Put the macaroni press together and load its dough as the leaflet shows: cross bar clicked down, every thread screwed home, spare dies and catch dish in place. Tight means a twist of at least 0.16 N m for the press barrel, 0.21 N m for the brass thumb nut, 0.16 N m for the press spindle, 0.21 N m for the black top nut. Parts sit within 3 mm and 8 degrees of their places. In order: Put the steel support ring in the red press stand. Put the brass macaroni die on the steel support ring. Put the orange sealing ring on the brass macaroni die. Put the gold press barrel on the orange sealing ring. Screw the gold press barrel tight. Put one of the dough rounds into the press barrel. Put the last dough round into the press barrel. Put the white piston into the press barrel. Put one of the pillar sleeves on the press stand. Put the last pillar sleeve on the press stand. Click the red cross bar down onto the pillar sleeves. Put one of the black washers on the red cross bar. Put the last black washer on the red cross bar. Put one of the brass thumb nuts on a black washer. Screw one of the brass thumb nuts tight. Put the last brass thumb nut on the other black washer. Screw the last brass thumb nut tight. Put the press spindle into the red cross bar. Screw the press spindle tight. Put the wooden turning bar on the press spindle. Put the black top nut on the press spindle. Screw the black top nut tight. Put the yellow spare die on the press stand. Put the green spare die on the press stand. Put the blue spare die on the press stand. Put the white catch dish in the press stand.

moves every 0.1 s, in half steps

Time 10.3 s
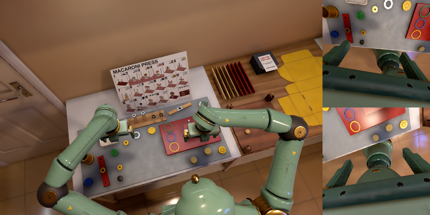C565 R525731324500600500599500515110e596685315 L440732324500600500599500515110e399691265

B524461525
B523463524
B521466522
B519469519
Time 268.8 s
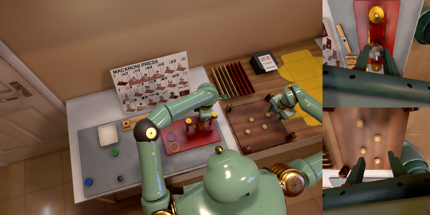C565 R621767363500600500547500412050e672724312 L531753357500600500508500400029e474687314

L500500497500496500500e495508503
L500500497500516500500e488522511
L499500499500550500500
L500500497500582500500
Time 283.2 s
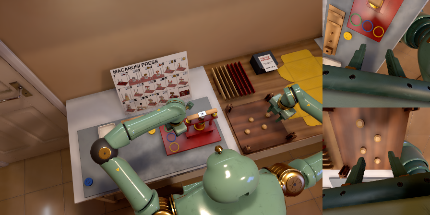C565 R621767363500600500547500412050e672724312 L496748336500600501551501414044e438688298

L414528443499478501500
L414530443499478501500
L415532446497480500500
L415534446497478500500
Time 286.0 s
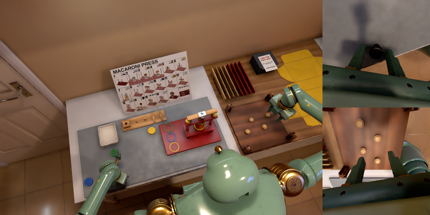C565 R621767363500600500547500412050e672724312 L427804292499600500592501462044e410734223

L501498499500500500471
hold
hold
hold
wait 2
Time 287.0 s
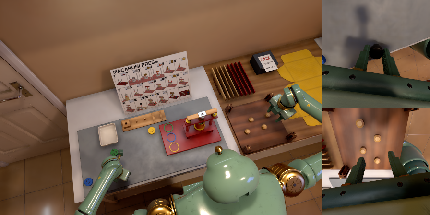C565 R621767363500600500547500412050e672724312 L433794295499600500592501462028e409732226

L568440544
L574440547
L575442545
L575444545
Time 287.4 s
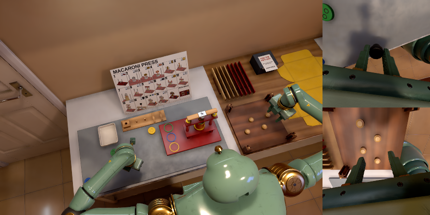C565 R621767363500600500547500412050e672724312 L449781305499600500592501462028e406724245

L574444547501498499500
L575446548
L577446549
L577446549
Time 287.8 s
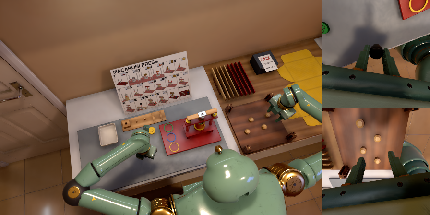C565 R621767363500600500547500412050e672724312 L465769316499600500593501462028e410712267

L575446548
L575446548
L577448549
L578448551501498499500
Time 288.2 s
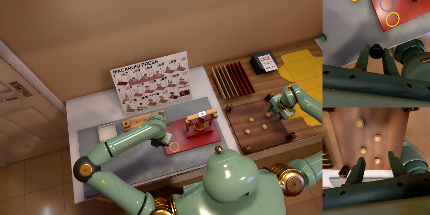C565 R621767363500600500547500412050e672724312 L482758327500600500593500462028e421699285

L577448549
L577450549
L578450551
L577452552
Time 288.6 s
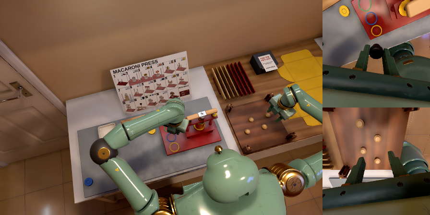C565 R621767363500600500547500412050e672724312 L500746338500600500593500463028e437690298

L577452552
L578454551501498499500
L580458552
L580462555
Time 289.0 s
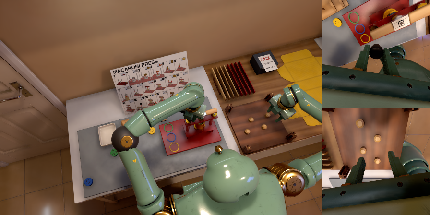C565 R621767363500600500547500412050e672724312 L517737349500600499593500464028e456684307

L575474551
L567488546
L543510530
L519526514
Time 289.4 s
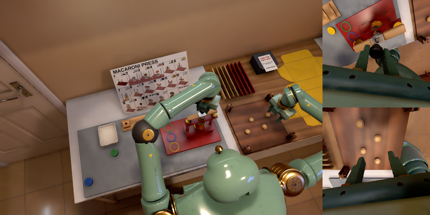C565 R621767363500600500547500412050e672724312 L530736357500600499593500464028e473685312

L505518507
hold
L500500500
hold
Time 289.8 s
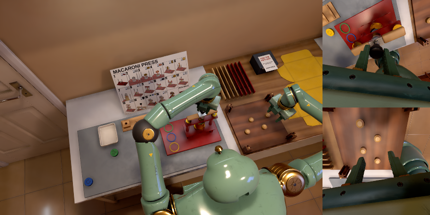C565 R621767363500600500547500412050e672724312 L530738357501600500593499464028e473686313

hold
hold
L499498499
L496498499
hold
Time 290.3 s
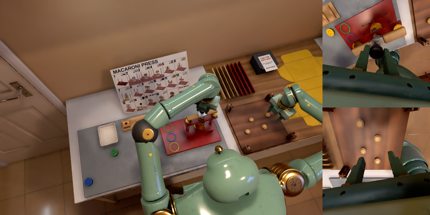C565 R621767363500600500547500412050e672724312 L529738357501600500593499464028e473686313

hold
hold
L501500499
L505502497
L507504495
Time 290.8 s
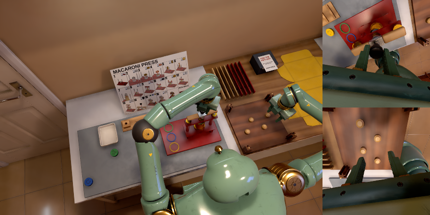C565 R621767363500600500547500412050e672724312 L530739357501600500593499464028e473686313

L505506497
L501510499
L500510500
L499510499
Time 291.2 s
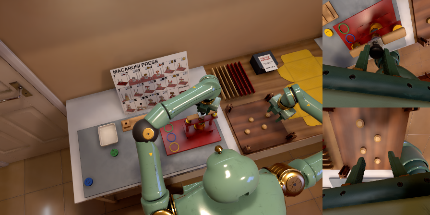C565 R621767363500600500547500412050e672724312 L531741357501600500593499464028e473687314

L500510497
L501510499
L501512499
L500508497
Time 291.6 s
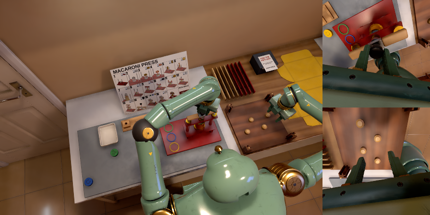C565 R621767363500600500547500412050e672724312 L531743357500600500593500464028e472688315

L501498499500500500500
L500498497
hold
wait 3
L501500496
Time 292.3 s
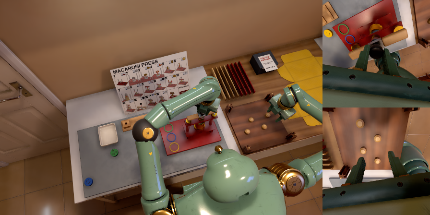C565 R621767363500600500547500412050e672724312 L531743357500600500593500464028e472688315

L501500496500506500500
L500500494500544500500
L500502494499586499500
L498502496499602499500
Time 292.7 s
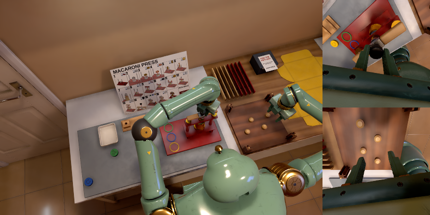C565 R621767363500600500547500412050e672724312 L530743357500600500576500435028e471692316

L498502496500604500500
L498502496499606501500
L498502496497606500500
L498502496499606499500
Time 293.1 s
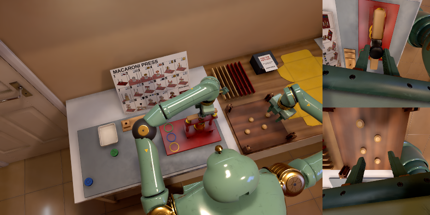C565 R621767363500600500547500412050e672724312 L530743357500600500507500400028e470701320

L498502496500606500500
L500502497499606501500
L499502499499604501500
L499502499499604499500e508528509
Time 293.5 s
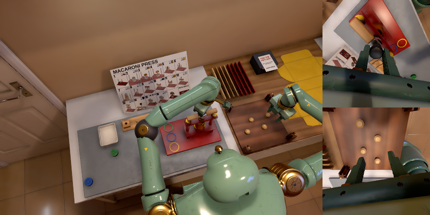C565 R621767363500600500547500412050e672724312 L530743358500600501433501426028e471710323

L499502499499606499500e506512505
L500502500500606500500e501506501
L500502500500604500500e501506501
L500502500500604500500e501504501
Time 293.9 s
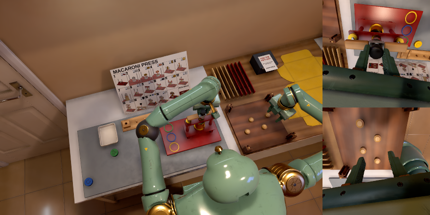C565 R621767363500600500547500412050e672724312 L530743358501600500400501496028e471712324

L501502499500606500500e499498499
L501502499500606500500e499498499
L501502499500604500500e500502500
L501502499500606500500e500504500
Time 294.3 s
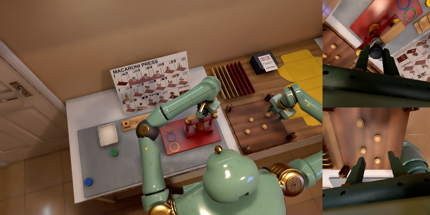C565 R621767363500600500547500412050e672724312 L530743358500600500428500569028e472711324

L501502499500606500500e501504501
L503502497500604500500e504512504
L503502497499604499500
L503502497499606499500
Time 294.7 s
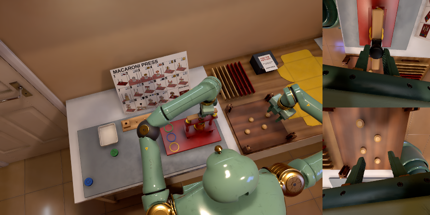C565 R621767363500600500547500412050e672724312 L530743358500600500499500600028e472714324

L503502497499598499500
L503502497499562499500
hold
hold
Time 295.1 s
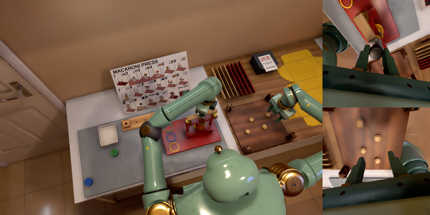C565 R621767363500600500547500412050e672724312 L530743358500600500545500589028e474718325

hold
L501498499500500500500
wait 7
L500500497500494500510
L500502497500482497500
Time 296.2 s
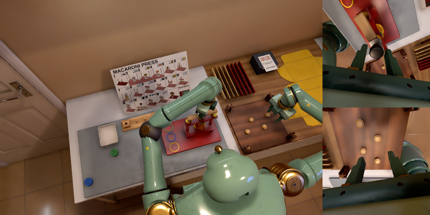C565 R621767363500600500547500412050e672724312 L530743358500600500541500591038e474718325

L500502497500446497500
L499500499500410500500
L500498500501396501500
L501498499500394500500
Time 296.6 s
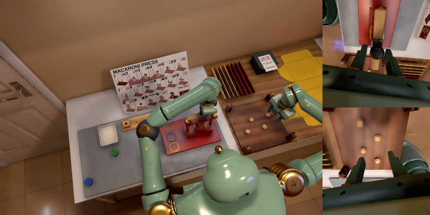C565 R621767363500600500547500412050e672724312 L531743357500600500476500597038e472712324

L499498499500394500500
L499498499500394500500
L500498500500394500500
L500498500500394500500
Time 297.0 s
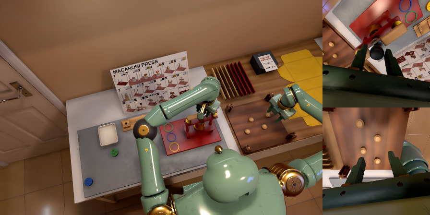C565 R621767363500600500547500412050e672724312 L531743357500600500412500548038e470702321

L500498500501394499500
L499498499501394499500
L499498499500394500500
L500498500500394500500
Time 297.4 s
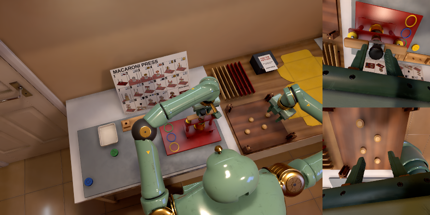C565 R621767363500600500547500412050e672724312 L531743357500600500405500468038e471693317

L501498499500394500500
L499498499500396500500
L499498499500396500500e509476487
L499498499500394500500e504492496
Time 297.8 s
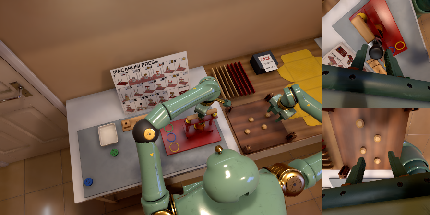C565 R621767363500600500547500412050e672724312 L531743357500600500458500409038e473686314

L501498499500394500500e500500500
L500500500500394500500e500504503
L500500497500394500500e499500499
L500500497500394500500e500500500
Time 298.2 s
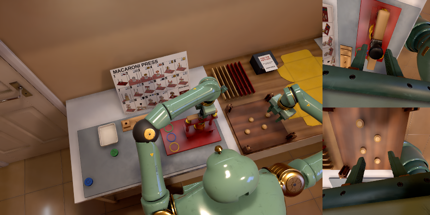C565 R621767363500600500547500412050e672724312 L531743357500600500538500408038e473686313

L500498500500394500500e501498499
L500498500499394499500e501498499
L501498499499394499500e501498499
L499500499500394500500e500500500
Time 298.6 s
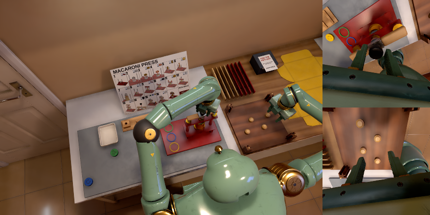C565 R621767363500600500547500412050e672724312 L531743357500600500594500465038e474686313

L499500499500394500500e499502501
L500498500501394499500e497500500
L500498500500394500500e500500500
L500500497500394500500e500500500
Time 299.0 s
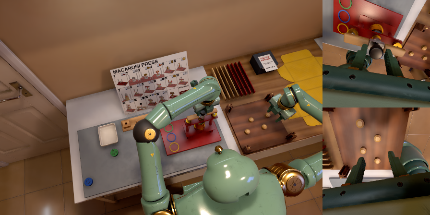C565 R621767363500600500547500412050e672724312 L531743357500600500589500545038e474686313

L501500499500394500500
L500498500500400500477
L500498497501432499500
L500498497501470499500
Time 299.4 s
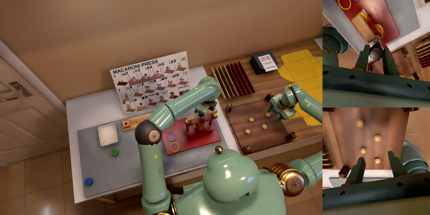C565 R621767363500600500547500412050e672724312 L531743357500600500547500588028e476681310

L501498499500496500500
L501498499500516500500
L501500499500556500500
L500500500500592500500
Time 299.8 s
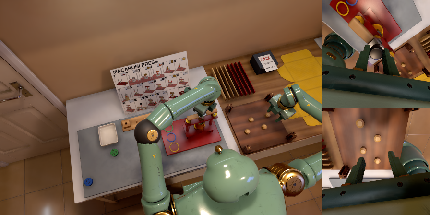C565 R621767363500600500547500412050e672724312 L531743357500600500570500572028e475683312

L499500499500604500500
L499500499500606500500
L501500499500608500500
L501500499499608499500
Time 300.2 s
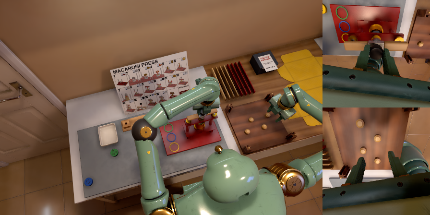C565 R621767363500600500547500412050e672724312 L530743357500600501600500497028e471692316

L501500499497606500500
L501500499500606500500
L500500497500606500500e497550519
L501500499500606500500
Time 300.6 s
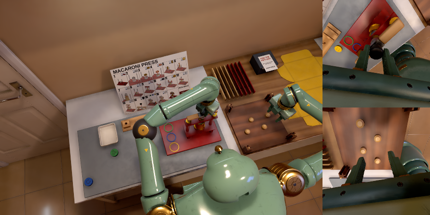C565 R621767363500600500547500412050e672724312 L530743358500600500566500425028e470702321

L501500499500606500500
L501500496500606500500
L503500497500606500500
L503500497500608500500e503524505
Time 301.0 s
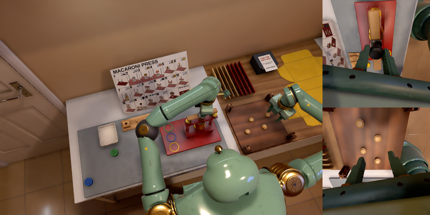C565 R621767363500600500547500412050e672724312 L530743358500600500490500400028e471711323

L503500497499608499500e503510503
L501500499499606499500e501504501
L501500496500606500500e501502501
L501500496500606500500e500498500
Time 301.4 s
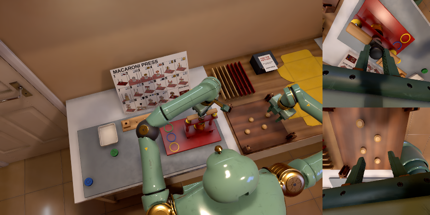C565 R621767363500600500547500412050e672724312 L530743358500600500420500440028e472712324

L501500499499606499500e499498499
L503500497499606499500e500502500
L503500497500606500500e500504500
L503500497500608500500e499500499
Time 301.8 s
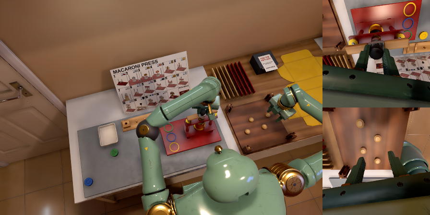C565 R621767363500600500547500412050e672724312 L530743358500600500402500518028e472712324

L501500499499608499500e499496499
L501500499499606499500e496504499
L503500497501606499500e499506501
L503500497501606499500e497506500
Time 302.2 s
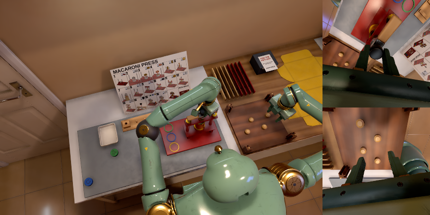C565 R621767363500600500547500412050e672724312 L530744358500600501446499584028e472712324

L503500497499606499500e501508501
L503500497499606499500
L501500496499608499500
L503500497499600499500
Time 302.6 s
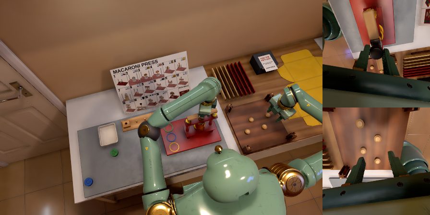C565 R621767363500600500547500412050e672724312 L530744358500600501524499597028e473716325

L503500497499560499500
L503500497499520499500
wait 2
L501498499500500500500
hold
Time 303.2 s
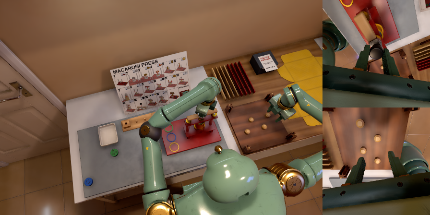C565 R621767363500600500547500412050e672724312 L530744358500600501542499591028e474719325

hold
hold
L501498499500500500500
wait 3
L500498497500492500511
L500498497500478500500
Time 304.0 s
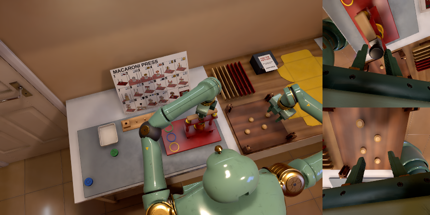C565 R621767363500600500547500412050e672724312 L530744358500600501537499593039e473719325

L500498497500444500500
L500498497500410500500
L499498499500396500500
L499498499500394500500
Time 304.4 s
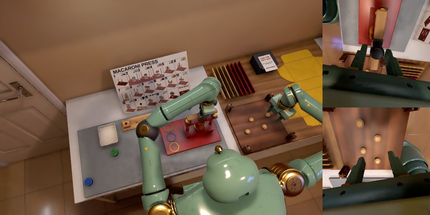C565 R621767363500600500547500412050e672724312 L530743357500600500471500596039e471712324

L500498500500394500500
L501498499500396500500
L501498499501396499500
L499498499501394499500
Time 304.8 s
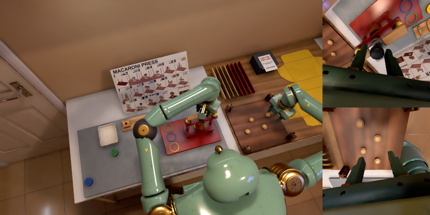C565 R621767363500600500547500412050e672724312 L531743357500600500410500544039e470702321

L499498499500394500500
L499498499500394500500
L500498500500394500500
L500498500500394500500
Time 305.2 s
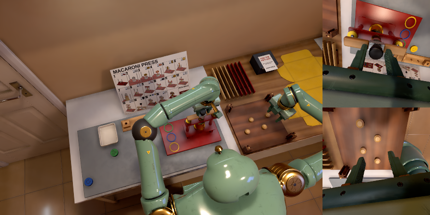C565 R621767363500600500547500412050e672724312 L531743357500600500407500464039e471693317

L500498500501394499500
L499498499501394499500
L499498499500394500500e509476487
L499498499500396500500e505492497
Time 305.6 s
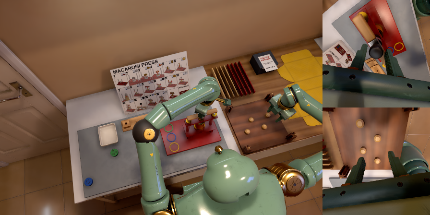C565 R621767363500600500547500412050e672724312 L530743357500600500463501407039e473686313

L501500499500396500500e499500499
L501500499499394499500e500504503
L500500497499394499500e502504504
L499498499500394500500e500500500
